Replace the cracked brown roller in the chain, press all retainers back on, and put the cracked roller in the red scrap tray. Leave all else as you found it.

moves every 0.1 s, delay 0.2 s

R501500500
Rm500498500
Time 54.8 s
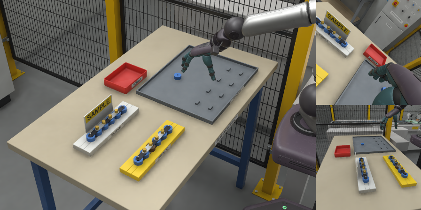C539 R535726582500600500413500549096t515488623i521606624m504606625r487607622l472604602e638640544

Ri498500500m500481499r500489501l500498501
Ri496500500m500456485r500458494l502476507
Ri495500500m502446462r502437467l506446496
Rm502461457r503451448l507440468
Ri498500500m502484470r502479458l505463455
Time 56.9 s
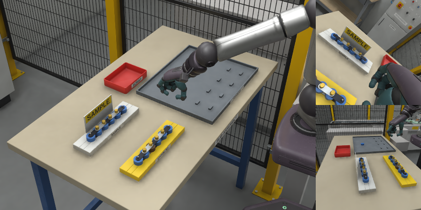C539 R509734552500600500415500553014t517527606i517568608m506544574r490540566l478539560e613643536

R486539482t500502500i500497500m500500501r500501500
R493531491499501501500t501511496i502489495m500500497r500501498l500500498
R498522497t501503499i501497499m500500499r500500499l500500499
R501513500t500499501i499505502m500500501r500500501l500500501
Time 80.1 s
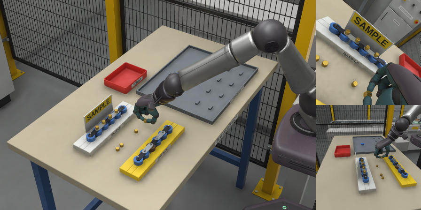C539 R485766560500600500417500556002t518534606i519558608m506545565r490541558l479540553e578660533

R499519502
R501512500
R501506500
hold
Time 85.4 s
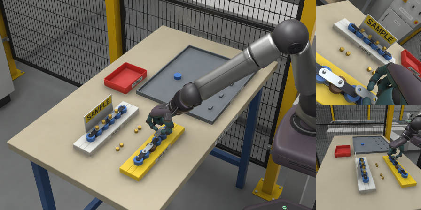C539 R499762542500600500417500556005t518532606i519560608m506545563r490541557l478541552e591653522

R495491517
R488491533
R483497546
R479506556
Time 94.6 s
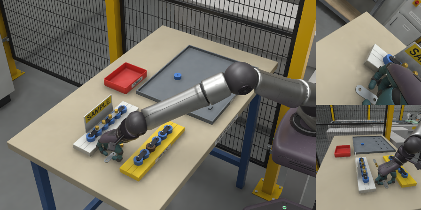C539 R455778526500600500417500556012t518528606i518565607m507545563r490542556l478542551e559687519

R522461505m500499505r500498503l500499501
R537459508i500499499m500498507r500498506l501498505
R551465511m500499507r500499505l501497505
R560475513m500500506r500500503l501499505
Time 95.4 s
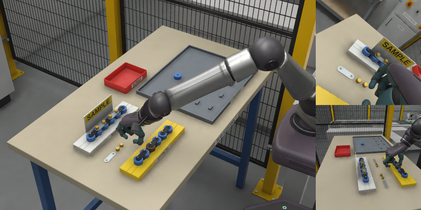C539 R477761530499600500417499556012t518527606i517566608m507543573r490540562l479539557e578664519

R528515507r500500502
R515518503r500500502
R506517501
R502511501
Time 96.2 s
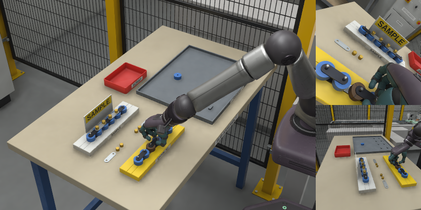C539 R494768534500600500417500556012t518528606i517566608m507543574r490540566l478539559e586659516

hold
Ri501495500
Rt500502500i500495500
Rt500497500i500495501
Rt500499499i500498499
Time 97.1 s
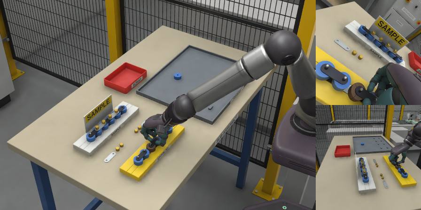C539 R494768534500600500417500556006t518530606i518559608m507544574r490540566l478539559e586659516

R501494501m500500497r500500497
R501490501m500500497r500500497l500500498
R501488500
R501486500m500500497r500501497l500500498
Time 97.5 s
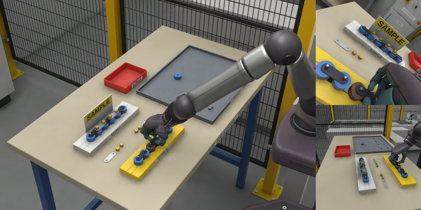C539 R494768534500600500417500556005t518532607i518560608m507544570r490540561l479540555e586658516

R501486500
Rm500500497r500501498l500501498
hold
R501498500m500501498r500501498l500501499
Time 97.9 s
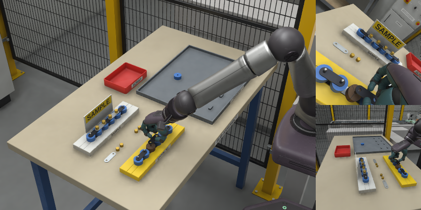C539 R494763534500600500417500556005t518532607i518560608m507544566r490541558l479540553e588657518

hold
hold
R495495504m500501499r499501499l500501499
R488492509
R475493518
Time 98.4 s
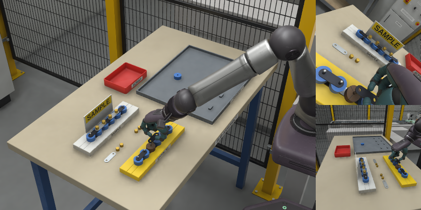C539 R494762534500600500417500556006t518532607i518560608m507545563r490542556l478541551e589656518

R466499525
R458508530
R456518530
R463528525
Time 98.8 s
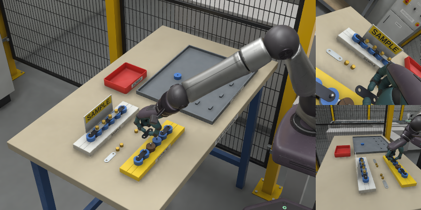C539 R487761539500600500417500556006t518532607i518560608m507545563r490543556l478542551e584658522

R473534519e467530511
R486534511e476524505
R494529505
R499520502
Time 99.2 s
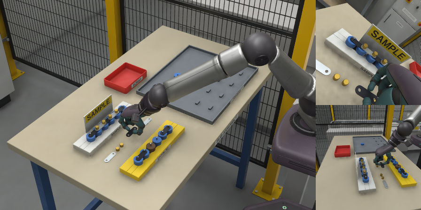C539 R473769548501600500417501556006t518532607i518560608m507545563r490543556l478542551e571668528

R501513501
hold
hold
hold
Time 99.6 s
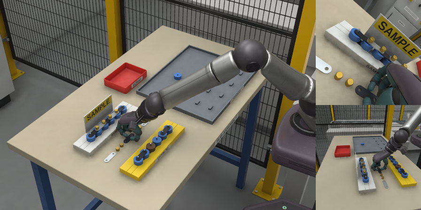C539 R471778549500600500417500556006t518532607i518560608m507545563r490543556l478542551e566673528

R501500500t500503498i501496498
Rt500500501i500499500
Rt500498500i500502500
Rt500495500i500504500
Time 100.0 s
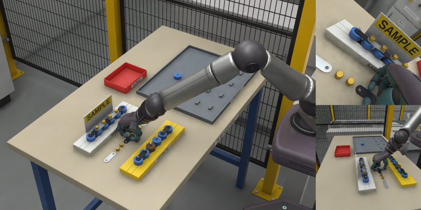C539 R471778550500600500417500556006t518532607i518560608m507545563r490543556l478542551e566673527

Rt499489500i499512500m500499503r500499502l500499501
Rt498485501i498518500m500499506r500498506l501497503
Rt497486500i498517499r500499504l500499504
Rt497490499i498512499m499500506r500500503l501499503
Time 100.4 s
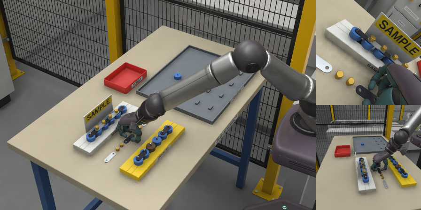C539 R471778549500600500417500556014t518526607i518565607m507545563r490542556l478542551e566673527

Rt499494498m499499505r500499505l501500505
Rt501500499i500499500m500499505r500499506l501499505
Rt502505499i501493500m500500501r500500503l500500502
Rt502509499i501490499m500500497r500500497l500501498
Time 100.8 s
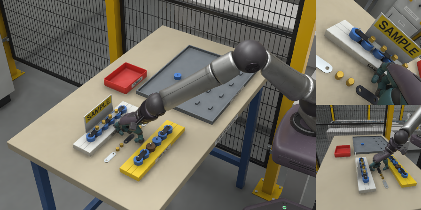C539 R471778549500600500417500556033t514514607i516581606m506544571r490541562l479539556e566673527

Rt501508499i501491499r500500497l501500497
Rt501499500i500501501m500500502r500500502l500500502
R502494500r500500502l500500502
R502486500t500494501r500500502l500500502
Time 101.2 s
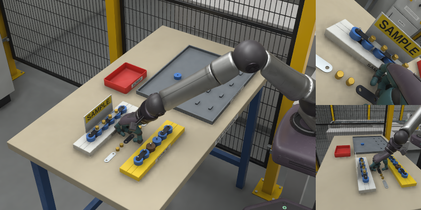C539 R471778549500600500417500556021t516522606i517572606m506544571r490540563l479540556e566673527

R505473496t500497500r500500501l501500501
R511462490t500499500
R521458481t500501500
R532462471
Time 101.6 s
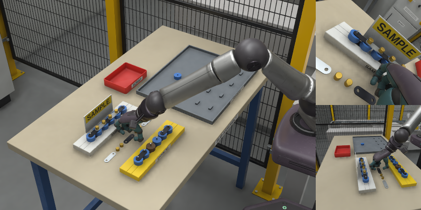C539 R471775549500600500417500556028t517517607i516575607m506544574r490540565l479539559e568671528

R538473465
R540485463
R536498468
R528508475
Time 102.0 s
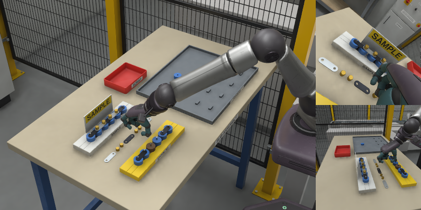C539 R480762540499600500417500556027t516518607i516576607m506544574r490540566l479539559e579661524

R519516484
R510523492
R504524497
R502520500
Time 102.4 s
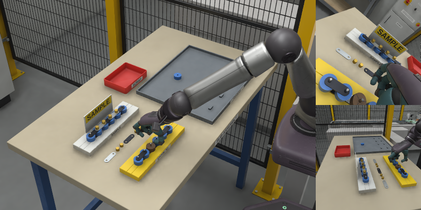C539 R490763530500600500417500556027t516518607i516576607m506544574r490540566l479539559e586658517

R501512500
hold
hold
hold
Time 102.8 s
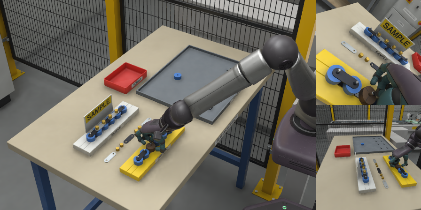C539 R491771530500600500417500556027t516518607i516576607m506544574r490540566l479539559e583661514

Rt500505500i500495501
hold
Ri500495500
Ri501495500
Ri501495500
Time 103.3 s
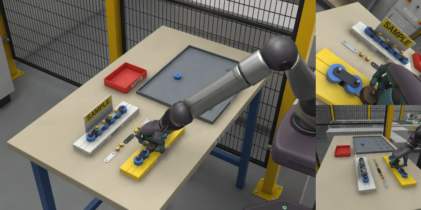C539 R491771530500600500417500556021t516521607i517572608m506544574r490540566l479539559e583662514

Rt501503500i501495500
Rt500501499i500499499
Rt500503498i500497498m500500498r500500498l500500498
Rt500504498m500500497r500500497
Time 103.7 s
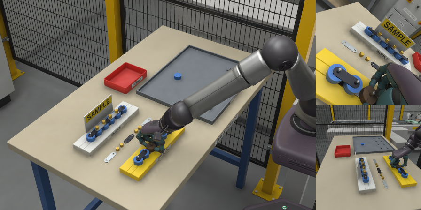C539 R491771530500600500417500556018t517523607i518567608m506544574r490540566l479539559e583662514

R501495501t501505499i501495498m500500497r500500497l501500497
R501490501t500504499i501494498m500500497r500500497
R501485501m500500497r500500497l501500498
R501484500m500500497r500500497l500500498
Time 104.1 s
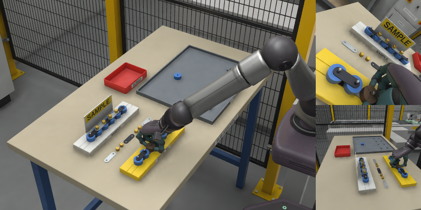C539 R491771530500600500417500556016t517524606i517568608m506544571r490540563l479539557e583662514

R501484500
R501484500m500500497r500501497l500500498
R502486500
R502489500m500500497r500501498l500501498
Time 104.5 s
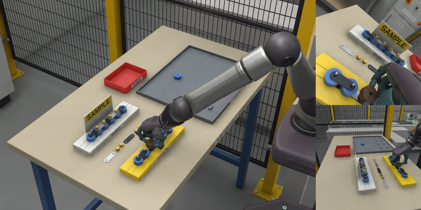C539 R491766530500600500417500556016t517525607i517568608m506544568r490540560l479539554e585659516

R501493500
Rm500501498r500501498
hold
Rr499501499l500501499
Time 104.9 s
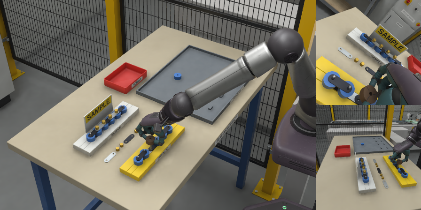C539 R491762530500600500417500556016t517525607i517568608m506544564r490541558l479540552e587658517

hold
R501498502
R500493507500501500500
R498488516500503501500
R494486531500509502500
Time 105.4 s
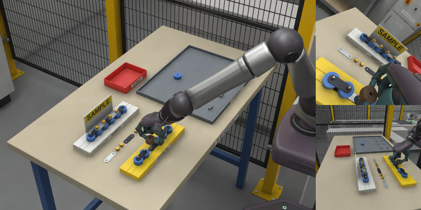C539 R491762530500600500417500556017t517525607i517568608m506545563r490542556l478541551e587658517

R490487545501514502500
R487490556501516503500
R487492561501516503500
R486494564500514503500
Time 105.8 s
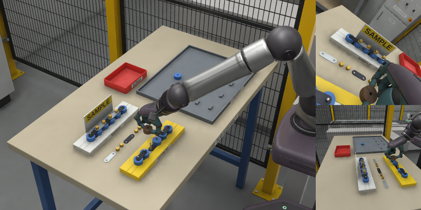C539 R488758541498600500424498565017t517525607i517568608m506545563r490542556l478541551e587657519

R486495564500513502500
R486496565500512502500
R486497564500512502500
R485498564501512503500
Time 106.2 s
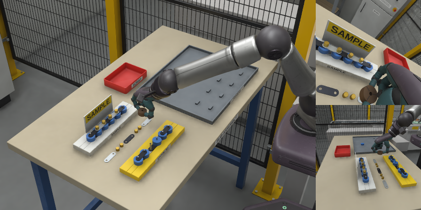C539 R483756563496600501436496577017t517525607i517568608m506545563r490542556l478541551e581660525

R485499564501512503500
R486500564501512503500
R486500564500512502500
R486501564500511502500
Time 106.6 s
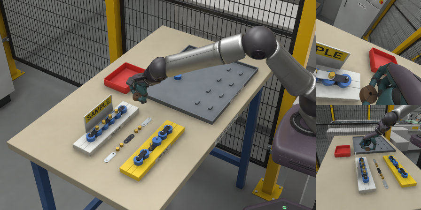C539 R477756585493600503448494585017t517525607i517568608m506545563r490542556l478541551e573665533

R485502564500511503500
R486503564501512503500
R486504564501513503500
R486505564501514503500
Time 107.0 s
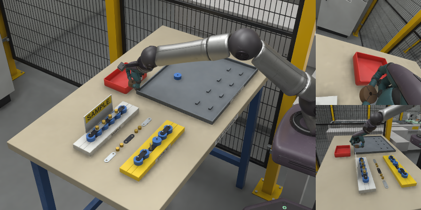C539 R472756608491600504460493592017t517525607i517568608m506545563r490542556l478541551e565672543

R486507563500514503500
R487510558500514503500
R489512551500513503500
R492514538501509502500
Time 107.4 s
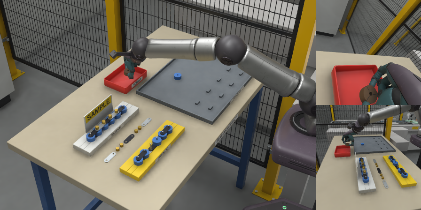C539 R467758630489599506477492597017t517525607i517568608m506545563r490542556l478541551e557685556

R495514526
R498509513
R500504506
hold
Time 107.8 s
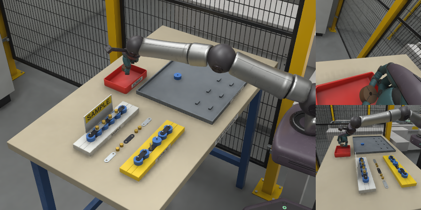C539 R464764643488599507487491599017t517525607i517568608m506545563r490542556l478541551e553701568

hold
hold
R502509499
R502518499
R502527499
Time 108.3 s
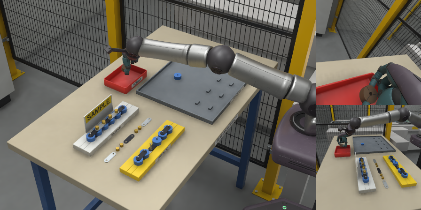C539 R464764644488599508487491599017t517525607i517568608m506545563r490542556l478541551e553703569

R502527500
R502522500
R502514500
R502507500
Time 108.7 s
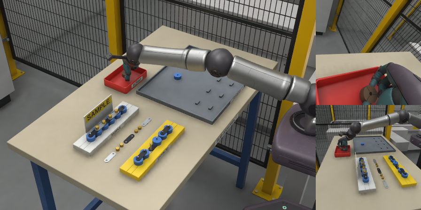C539 R464773644488599508487491599017t517525607i517568608m506545563r490542556l478541551e552706569

hold
hold
hold
hold
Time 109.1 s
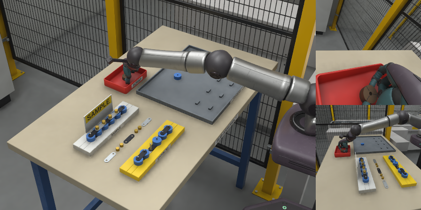C539 R464776644488599508486491599016t517525607i517568608m506545563r490542556l478541551e551708569

R502500500
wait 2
Rt499502499i501495498r500501500
R502500500t500501500i500498500
Rt500499500i500501500r500499500
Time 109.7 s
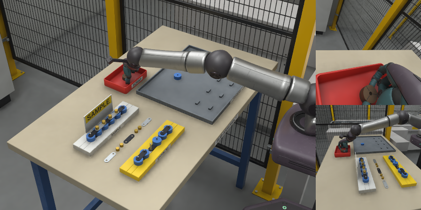C539 R464776644488599508486491599016t517525606i517568608m506545563r490542556l478541551e551708569

Rt500496500i500503500r500499500
R501500500t499494500i499505499
Rt498493500i499507499m500499505r500500503l500500503
Rt499497500i499505500m500498507r500499504l500499503
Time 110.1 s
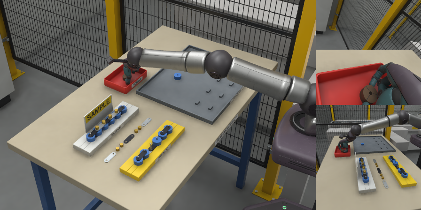C539 R464776644488599507487491599020t517522607i517570608m506545563r490542556l478541551e551708568

Rm500499507r500499507l501497504
R502497500m500500506l501498504
R502489500r500500504l500500503
R502480500l500501503
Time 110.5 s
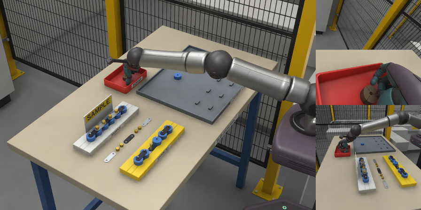C539 R464776643488599508486491599027t516518607i516576608m506543571r490540562l478539555e551708568

R507472500499499500500m500500501r500500502l501500502
R515469501499497499500l501500501
R531471503499494498500l500500501
R547476503499491496500
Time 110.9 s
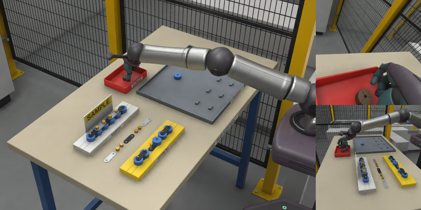C539 R465770643488599507486491599027t516518607i516576608m506543574r490540565l479539559e552704568

R560482504498490496500e532436495
R567488503498490496500e536440499
R569493504498491496500
R569497504498491496500
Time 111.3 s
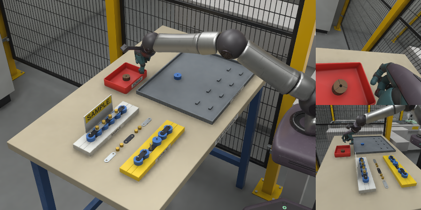C539 R481762644491600505476493597027t516518607i516576608m506543574r490540566l478539560e559685565

R569501504498491496500
R567504504498491496500
R561508504498491496500
R551510504498491496500
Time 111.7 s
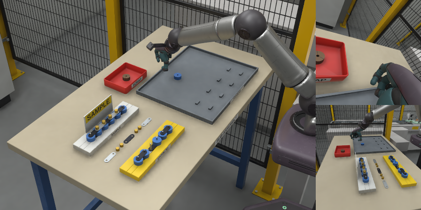C539 R505761646495600502465497594027t516518607i516576608m506543574r490540566l478539560e573668566

R536513503499494497500
R523512501
R511509500
R505504500
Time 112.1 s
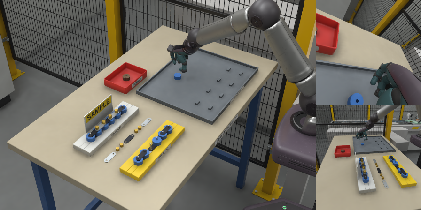C539 R521765646499600500456500590027t516518607i516576608m506543574r490540566l478539560e583660570

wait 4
R501499500
hold
R500499500
hold
hold
hold
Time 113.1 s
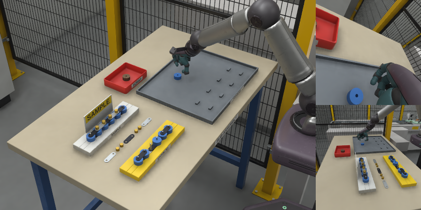C539 R523767646500600500456500590027t516518607i516576608m506543574r490540566l478539560e583661570

R497504496
R494510494
R493518493500499500500
R496522496
